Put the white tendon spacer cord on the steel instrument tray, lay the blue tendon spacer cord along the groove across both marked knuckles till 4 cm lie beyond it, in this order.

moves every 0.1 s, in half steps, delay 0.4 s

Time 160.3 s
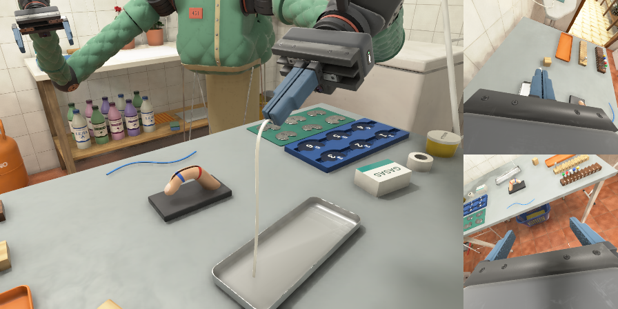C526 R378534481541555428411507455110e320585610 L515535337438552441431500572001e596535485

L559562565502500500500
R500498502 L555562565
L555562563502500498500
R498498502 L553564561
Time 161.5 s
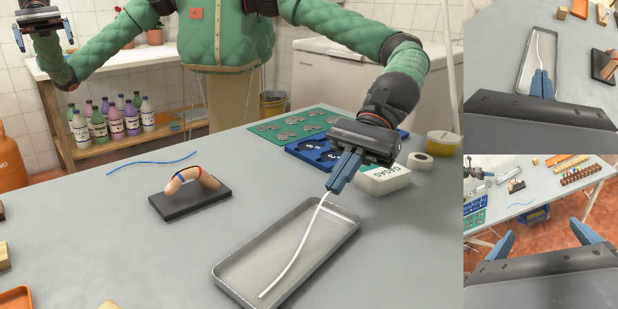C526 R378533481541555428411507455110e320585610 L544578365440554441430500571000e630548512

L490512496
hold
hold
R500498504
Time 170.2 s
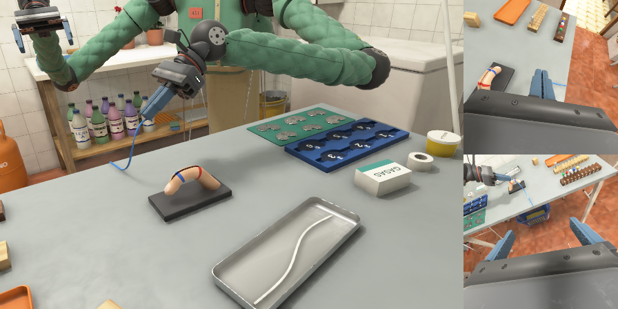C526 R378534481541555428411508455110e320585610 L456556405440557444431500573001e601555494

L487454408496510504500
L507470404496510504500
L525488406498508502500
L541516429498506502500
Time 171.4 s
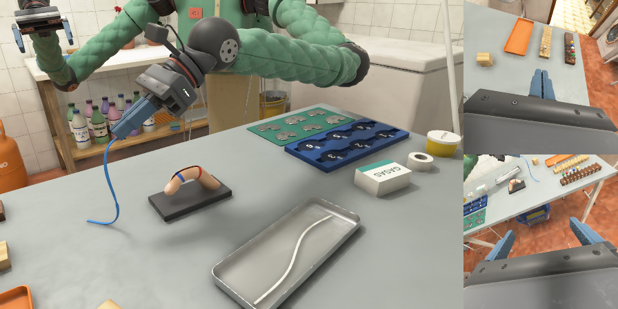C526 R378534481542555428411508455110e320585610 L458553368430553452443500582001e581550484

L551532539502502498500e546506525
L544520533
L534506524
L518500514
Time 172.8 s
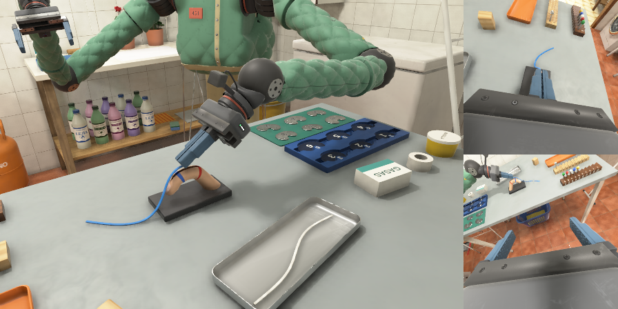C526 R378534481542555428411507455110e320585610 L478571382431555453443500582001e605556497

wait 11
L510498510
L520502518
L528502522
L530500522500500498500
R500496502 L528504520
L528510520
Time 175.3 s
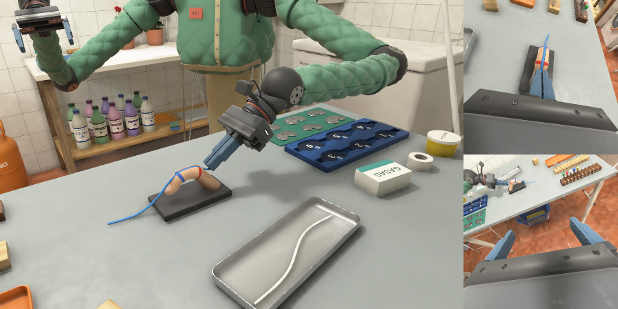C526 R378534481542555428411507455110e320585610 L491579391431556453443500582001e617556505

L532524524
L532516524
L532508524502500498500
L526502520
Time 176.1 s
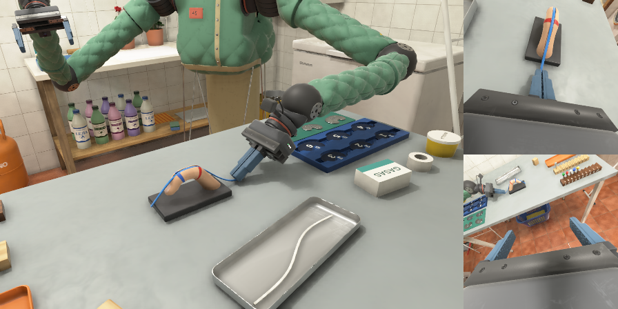C526 R378534481541555428411507455110e320585610 L503590399432557453443500582001e629556515

hold
hold
L498496504
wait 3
L498496502498500500519
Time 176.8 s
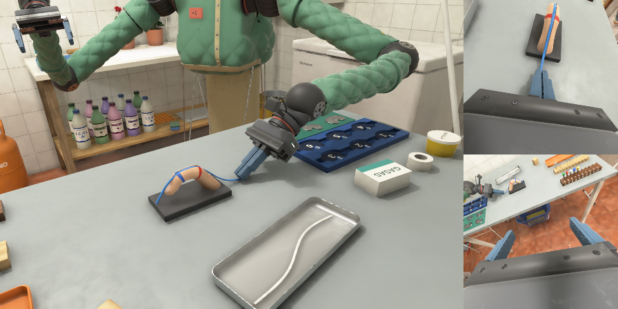C526 R378534481541555428411507455110e320585610 L505590400432557454443500582001e631555516

hold
L498496504500500500500
hold
L502488504
L508474506
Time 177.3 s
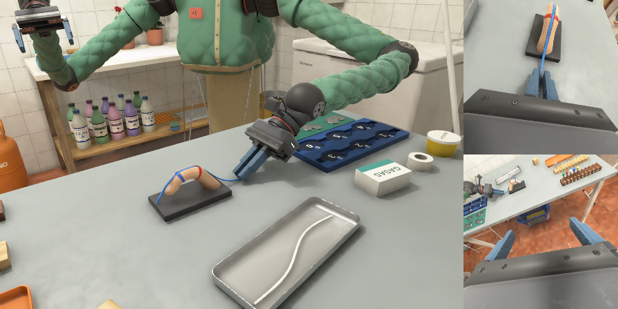C526 R378534481541555428411507455110e320585610 L505590400432557453443500582019e631555516

L516454512500500500508
L524434518
L532418524500500498523
L538410529
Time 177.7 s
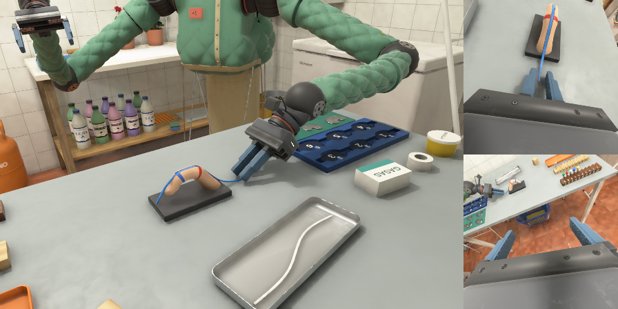C526 R378534481541555428411507455110e320585610 L505589401432557453443500582020e631555517

L540410531500500498512
L540414531
L532432524500500500505e520464510
L522450518
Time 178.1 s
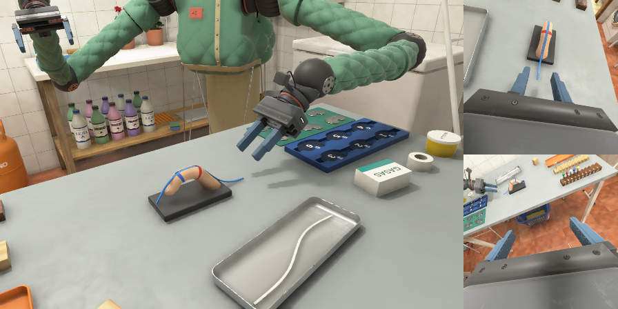C526 R378534481541555428411507455110e320585610 L510576404433558453443500582043e636549519

L512470510
hold
L500494504
hold
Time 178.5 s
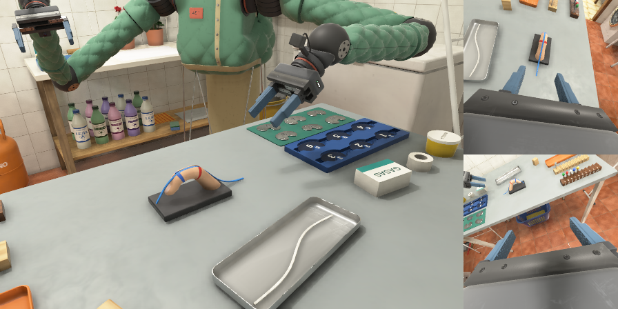C526 R378534481541555428411507455110e320585610 L518560410433558453443500582060e644539524

hold
L500496502
hold
hold
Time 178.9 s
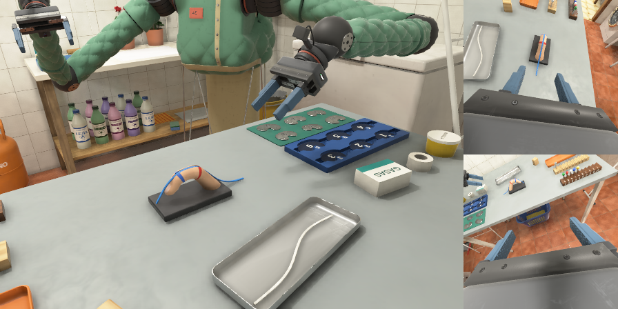C526 R378534481542555428411507455110e320585610 L519558410433558453443500582060e645537525

hold
hold
hold
hold
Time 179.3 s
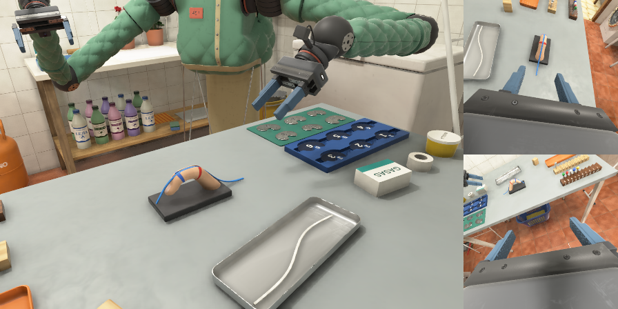C526 R378534481541555428411507455110e320585610 L519558410433558453443500582060e645537525

hold
hold
hold
hold
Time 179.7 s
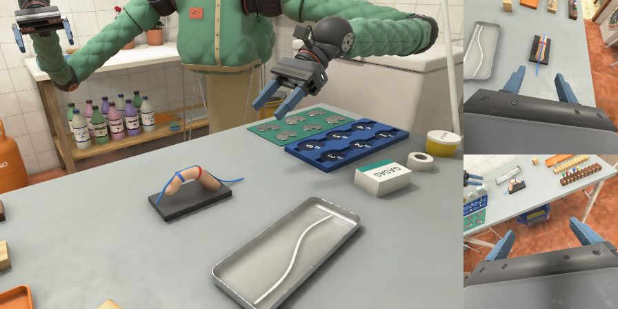C526 R378534481541555428411507455110e320585610 L519558410433558453443500582060e645537525

done
